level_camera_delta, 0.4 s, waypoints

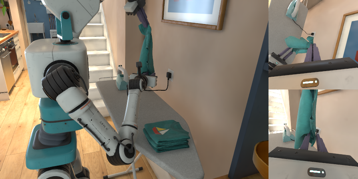R 98 339 1059, 32 10 94, 95 1 -33, 27. L 65 75 1108, 42 74 52, 47 -67 58, 3. Base. Camera 1434, 1 38 93, 100 -2 0

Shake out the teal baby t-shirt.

R500490504500500500500 L500500500500500500498 B500500500
